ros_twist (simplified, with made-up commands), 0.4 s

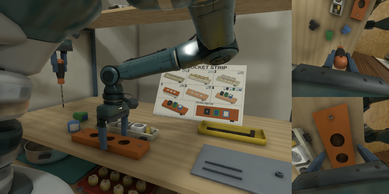R 358 -11 29, -1 0 -100, -98 21 1, 102. L 478 281 245, 0 -2 -100, -99 15 0, 33. Base. Camera -140 -244 281, 95 25 -20, 25 -97 1

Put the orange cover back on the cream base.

right_twist: {linear: {x: 0.001, y: 0.001, z: -0.024}, angular: {x: 0.00, y: 0.00, z: 0.00}}
right_gripper: {position: 0.102}
left_twist: {linear: {x: 0.000, y: 0.000, z: 0.000}, angular: {x: 0.00, y: 0.00, z: 0.00}}
left_gripper: {position: 0.000}
cmd_vel: {linear: {x: 0.000, y: 0.000}, angular: {z: 0.000}}
